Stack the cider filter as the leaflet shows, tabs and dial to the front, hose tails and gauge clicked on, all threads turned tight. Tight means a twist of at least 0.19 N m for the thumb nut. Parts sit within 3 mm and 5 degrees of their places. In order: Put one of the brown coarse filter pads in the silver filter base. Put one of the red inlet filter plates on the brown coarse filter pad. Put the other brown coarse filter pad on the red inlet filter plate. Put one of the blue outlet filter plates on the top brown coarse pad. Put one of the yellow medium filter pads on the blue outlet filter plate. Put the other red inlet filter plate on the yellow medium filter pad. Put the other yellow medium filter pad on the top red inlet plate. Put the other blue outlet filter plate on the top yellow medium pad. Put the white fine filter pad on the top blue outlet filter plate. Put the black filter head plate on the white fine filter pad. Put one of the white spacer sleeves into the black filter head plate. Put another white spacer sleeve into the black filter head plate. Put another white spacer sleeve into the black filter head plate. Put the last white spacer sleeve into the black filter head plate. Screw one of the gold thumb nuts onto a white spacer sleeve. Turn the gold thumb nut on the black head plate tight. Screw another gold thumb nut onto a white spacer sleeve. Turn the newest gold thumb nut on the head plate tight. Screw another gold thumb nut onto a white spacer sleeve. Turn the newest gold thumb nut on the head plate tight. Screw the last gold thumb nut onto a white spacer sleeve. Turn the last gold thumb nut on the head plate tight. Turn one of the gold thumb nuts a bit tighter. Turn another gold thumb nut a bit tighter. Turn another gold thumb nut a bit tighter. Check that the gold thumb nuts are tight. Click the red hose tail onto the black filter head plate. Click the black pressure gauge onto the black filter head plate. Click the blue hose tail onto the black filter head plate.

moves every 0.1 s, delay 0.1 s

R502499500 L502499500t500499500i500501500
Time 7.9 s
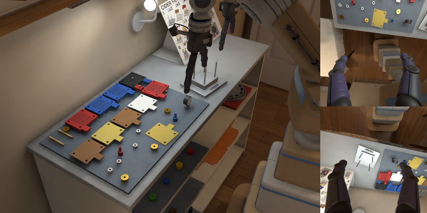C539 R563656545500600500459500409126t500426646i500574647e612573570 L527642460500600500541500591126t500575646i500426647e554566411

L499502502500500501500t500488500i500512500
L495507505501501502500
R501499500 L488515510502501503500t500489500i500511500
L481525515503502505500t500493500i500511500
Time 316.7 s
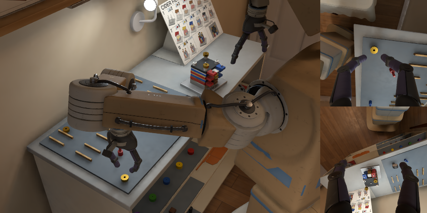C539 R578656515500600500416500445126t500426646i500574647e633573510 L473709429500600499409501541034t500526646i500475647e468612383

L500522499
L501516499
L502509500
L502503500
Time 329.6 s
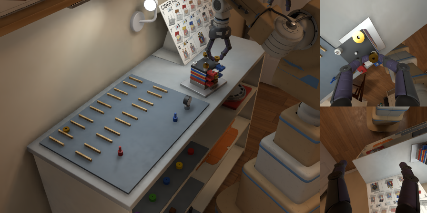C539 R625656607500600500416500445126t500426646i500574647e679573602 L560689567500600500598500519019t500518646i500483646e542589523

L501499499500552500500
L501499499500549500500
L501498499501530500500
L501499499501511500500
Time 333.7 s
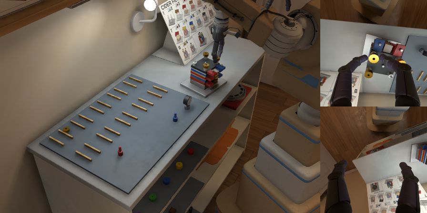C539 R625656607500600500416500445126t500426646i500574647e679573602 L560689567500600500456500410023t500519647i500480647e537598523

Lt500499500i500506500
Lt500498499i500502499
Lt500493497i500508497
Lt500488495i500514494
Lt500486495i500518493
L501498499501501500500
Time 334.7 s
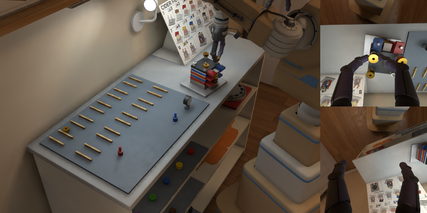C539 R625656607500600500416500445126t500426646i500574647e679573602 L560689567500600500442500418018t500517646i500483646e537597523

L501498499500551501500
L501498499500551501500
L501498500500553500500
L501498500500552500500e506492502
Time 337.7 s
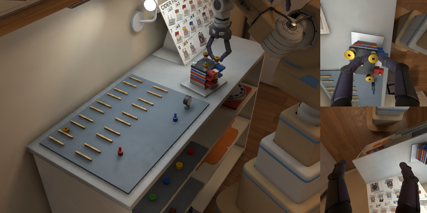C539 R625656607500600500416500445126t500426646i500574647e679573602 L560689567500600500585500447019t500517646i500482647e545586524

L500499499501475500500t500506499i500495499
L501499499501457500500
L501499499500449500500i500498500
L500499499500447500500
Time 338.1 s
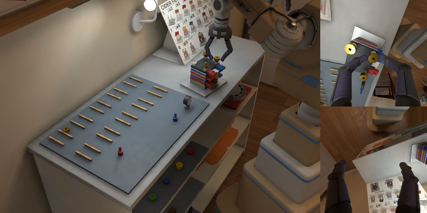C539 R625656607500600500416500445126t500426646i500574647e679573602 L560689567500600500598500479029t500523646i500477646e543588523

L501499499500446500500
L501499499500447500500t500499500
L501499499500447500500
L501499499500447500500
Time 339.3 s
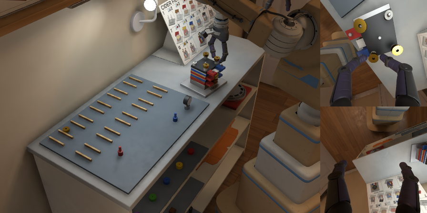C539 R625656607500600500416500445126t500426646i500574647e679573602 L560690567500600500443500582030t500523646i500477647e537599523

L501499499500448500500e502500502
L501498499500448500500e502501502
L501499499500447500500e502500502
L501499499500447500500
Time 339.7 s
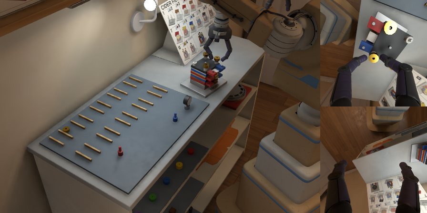C539 R625656607500600500416500446126t500426646i500574647e679573602 L560689567500600500401500516030t500523646i500477647e537599523

L501498499500448500500e501502502
L500499499500448500500e501500501
L501499499500447500500e501500501
L501498499500451500500e501497500
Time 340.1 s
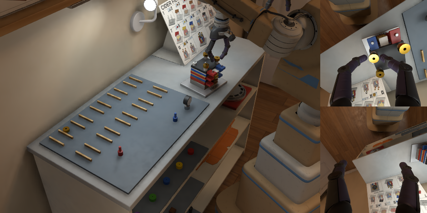C539 R625656607500600500416500445126t500426646i500574647e679573602 L560690567499600500426499433030t500523646i500477647e537599523

L501498499501470500500
L501499499501488500500
hold
Lt500496501i500505500
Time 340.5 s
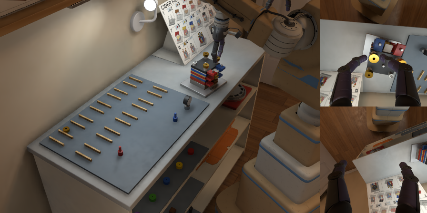C539 R625656607500600500416500445126t500426646i500574647e679573602 L560689567499600500455500410030t500523646i500477647e537598523

hold
Lt500495500i500505500
Lt500494500i500506500
Lt500499500i500505500
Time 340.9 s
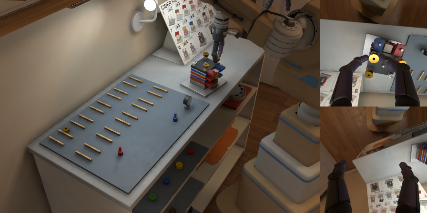C539 R625656607500600500416500445126t500426646i500574647e679573602 L560689567500600500455500411021t500519647i500481647e537598523

Lt500498499i500502499
Lt500493497i500508496
Lt500488495i500515494
L501498499500501500500t500486495i500518493
L501498499500506500500
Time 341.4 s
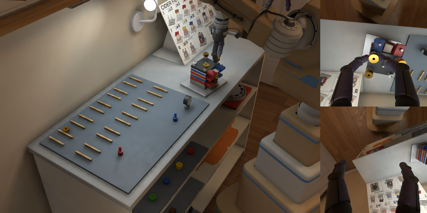C539 R625656607500600500416500446126t500426646i500574647e679573602 L560690567500600500455500411018t500518646i500483646e537598523

L501498499500514500500
L501498499500529500500
L501498499500544500500e506492502
L501498500500550500500
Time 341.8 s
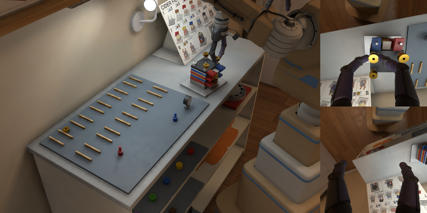C539 R625656607500600500416500445126t500426646i500574647e679573602 L560690567500600500429500429018t500517646i500483646e537598523

L501498500500553500500
L501498500500553500500
L501498499500553500500e507490502
L501498499500552500500
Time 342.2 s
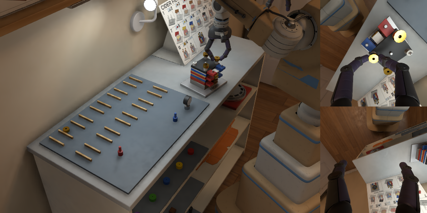C539 R625656607500600500416500445126t500426646i500574647e679573602 L560690567500600500401500511018t500517646i500483646e540592523

L501498499500551501500
L501498499501553501500
L502498499500552500500e502498501
L501498499500553500500
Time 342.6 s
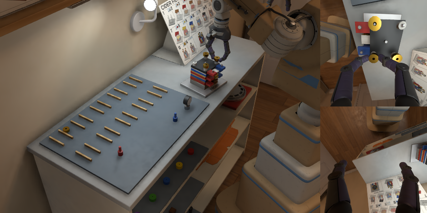C539 R625656607500600500416500445126t500426646i500574647e679573602 L560690567500600500437500578018t500517646i500483646e542590523

L501498499500552500500e500502501
L502498499500552500500
L501498499500552500500e500502501
L501498499500552500500
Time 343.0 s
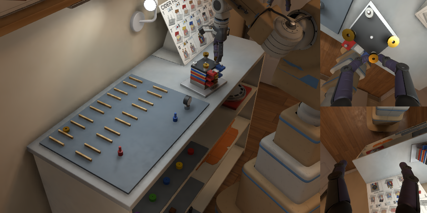C539 R625656607500600500416500445126t500426646i500574647e679573602 L560690567500600500500500600018t500517646i500483646e542590523

L501498499500552500500e501500501
L501498499500553500500e500501501
L501498499500552500500e499503501
L501498499500552500500
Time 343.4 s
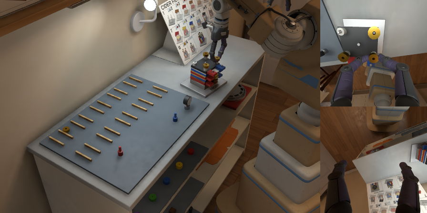C539 R625656607500600500416500445126t500426646i500574647e679573602 L560690567500600500571500570018t500517646i500483647e542589523

L501498499500552500500e501500501
L501498499500552500500e499503501
L501498499500551500500
L501498499500551500500
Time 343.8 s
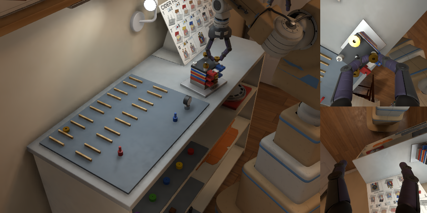C539 R625656607500600500416500445126t500426646i500574647e679573602 L560690567500600500600500500018t500517646i500483647e542590523

L501498499500549500500
L501498499500531500500
hold
hold
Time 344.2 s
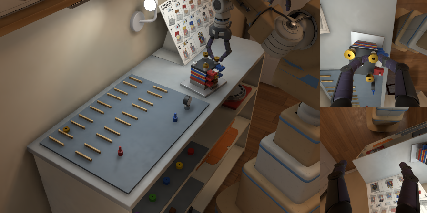C539 R625656607500600500416500446126t500426646i500574647e679573602 L560690567500600500584500446018t500517646i500483647e544587524

L501498499501500500500
hold
L501498499500500500500
hold
Lt500491497i500514495
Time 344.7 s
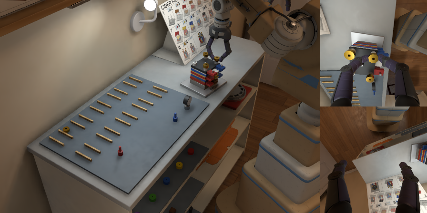C539 R625656607500600500416500445126t500426646i500574647e679573602 L560690567500600500584500446018t500517646i500483647e544587523

Lt500497499i500505499
Lt500501500i500499500
L501498499500498500500t500503500i500497500
L501499499500493500500t500505500i500495500
L501499499500475500500t500505499i500495499
L500499499500457500500t500503500i500497500
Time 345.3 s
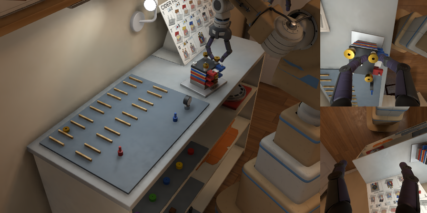C539 R625656607500600500416500446126t500426646i500574647e679573602 L560690567500600500589500454026t500522646i500479647e544587523

L500499499500449500500
L501499499500446500500
L501499499500446500500
L501499499500447500500
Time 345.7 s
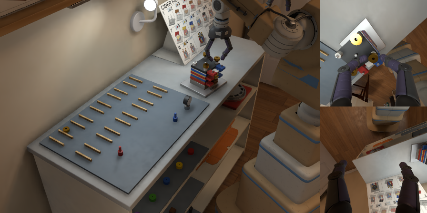C539 R625656607500600500416500445126t500426646i500574647e679573602 L560690567500600500593500537030t500524646i500476647e540592523

L501499499500446500500e497507501
L501498499500448501500
L501499499500448501500
L501499499500447500500
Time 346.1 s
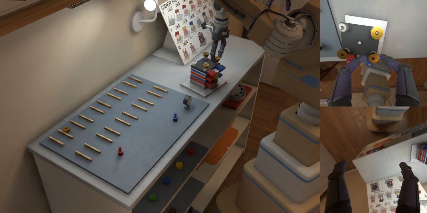C539 R625656607500600500416500445126t500426646i500574647e679573602 L560689567500600500547500588030t500523646i500476647e539595523

L501499499500447500500
L500499499500447500500
L501499499500447500500e500503501
L501498499500448500500e502498501
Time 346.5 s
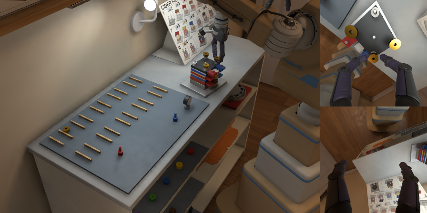C539 R625656607500600500416500445126t500426646i500574647e679573602 L560690567500600500469500595030t500523646i500476647e537599523

L501498499500447500500
L501499499500448500500e502500502
L501499499500447500500
L501498499500448500500e502500502
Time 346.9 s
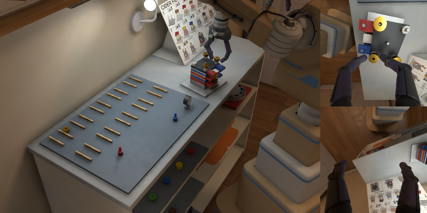C539 R625656607500600500416500445126t500426646i500574647e679573602 L560690567500600500411500545030t500523646i500476647e537599523

L501499499500446500500e502500502
L501498499500446500500
L501499499500447500500e501500501
L501499499500447500500
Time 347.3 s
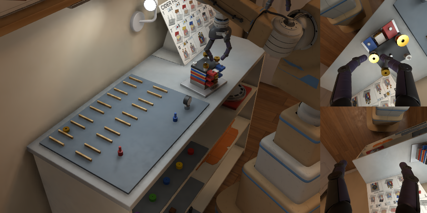C539 R625656607500600500416500445126t500426646i500574647e679573602 L560690567500600500406500466030t500523646i500476647e537599523

L501498499500448500500e501499501
L500498499500450500500e502497501
L501498499500470500500
hold
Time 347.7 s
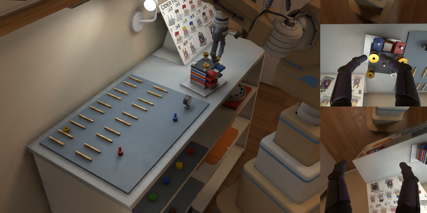C539 R625656607500600500416500445126t500426646i500574647e679573602 L560689567500600500455500411030t500523646i500476647e537598523

hold
Lt500494500i500506500
hold
Lt500494500i500506500
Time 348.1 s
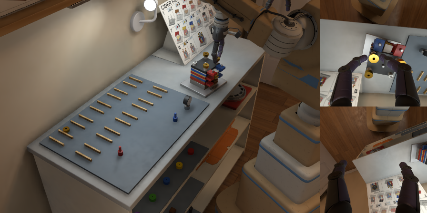C539 R625656607500600500416500445126t500426646i500574647e679573602 L560689567500600500456500410025t500521646i500479647e537598523

Lt500499500i500506500
Lt500498499i500503499
Lt500493497i500509496
Lt500488496i500515494
Lt500486494i500518492
hold
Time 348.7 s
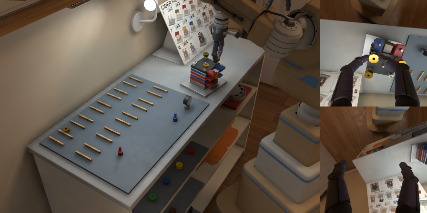C539 R625656607500600500416500445126t500426646i500574647e679573602 L560690567500600500456500410018t500518646i500483647e537598523

L501499499501505500500t500487495
L501498499501514500500
L501498499500530500500
L501499500500544500500
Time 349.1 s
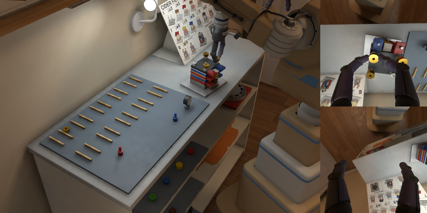C539 R625656607500600500416500445126t500426646i500574647e679573602 L560690567500600500443500418018t500517646i500483646e537598523

L501498500500551500500e506491502
L501498499500552501500
L501498499500553501500
L501498500500553500500
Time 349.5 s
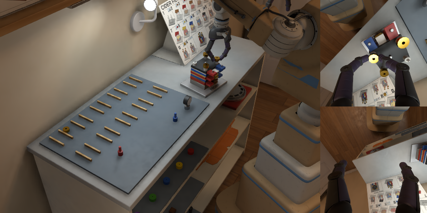C539 R625656607500600500416500445126t500426646i500574647e679573602 L560690567500600500402500480018t500518646i500483646e539595523

L501498500500551500500e507491502
L501498499500551500500
L501498499500553500500
L501498500500553500500e503497501
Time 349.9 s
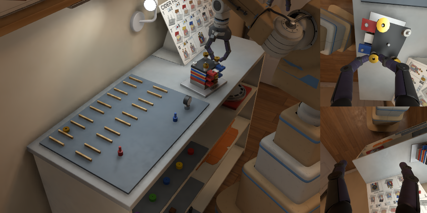C539 R625656607500600500416500445126t500426646i500574647e679573602 L560690567500600500416500555018t500517646i500483646e541591523

L501498499500552500500
L502498499500553500500e500502501
L502498499500553500500
L502498499500551500500e500502501
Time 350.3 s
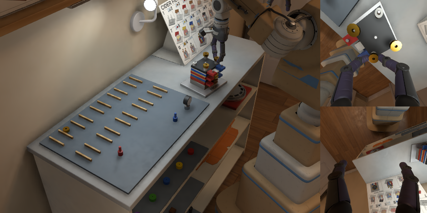C539 R625656607500600500416500445126t500426646i500574647e679573602 L560690567500600500480500598018t500517646i500483646e542590523

L502498499501552500500
L501498499500552500500e501500501
L501498499500552500500e500502502
L502498499500553500500
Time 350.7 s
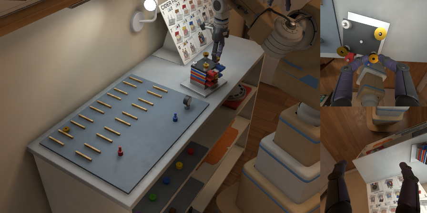C539 R625656607500600500416500445126t500426646i500574647e679573602 L560690567500600500563500578018t500517646i500483646e542590523

L501498499500553500500e500502501
L501498499500552500500
L501498499500552500500e499503501
L501498499500552500500
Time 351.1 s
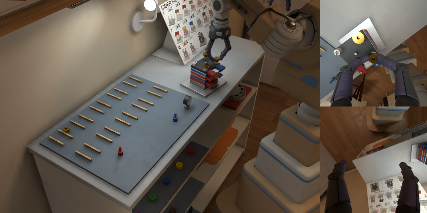C539 R625656607500600500416500446126t500426646i500574647e679573602 L560690567500600500598500521018t500517646i500483646e542589523

L501498499500553500500
L501498499500548500500
L501498499500531500500
hold
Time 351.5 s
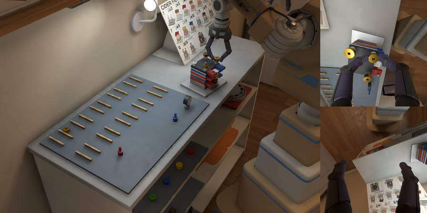C539 R625656607500600500416500446126t500426646i500574647e679573602 L560690567500600500586500450018t500517646i500483646e543588524

hold
hold
L501498499501500500500t500494498i500509497
Lt500499500i500501500
L501498499500498500500t500502500i500498500
